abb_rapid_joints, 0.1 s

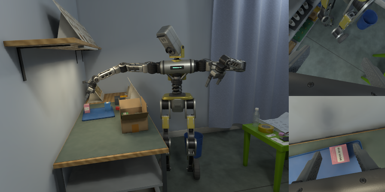R joints 77 108 -104 54 99 -41 18, 147 -858 143, 18 -50 -85, -94 -34 0, 67. L joints 84 67 -71 109 123 -107 -92, 323 255 275, -40 -31 -87, -61 79 0, 110. Torso joints 440. Base. Camera 1805 -36 556, -96 -15 -23, -14 99 -6
T_ROB_R: MoveAbsJ [77.4,107.9,-103.8,54.0,98.7,-40.8,18.5], vmax, fine, tool0;
T_ROB_R: g_MoveTo 67.2;
T_ROB_L: MoveAbsJ [84.2,66.9,-70.7,108.6,123.4,-107.5,-91.9], vmax, fine, tool0;
T_ROB_L: g_MoveTo 110.0;
Set_torso [440.5];
Set_base [0.0,0.0,0.0];

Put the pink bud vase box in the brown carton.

T_ROB_R: MoveAbsJ [77.8,107.5,-105.0,53.5,99.4,-40.1,18.1], vmax, fine, tool0;
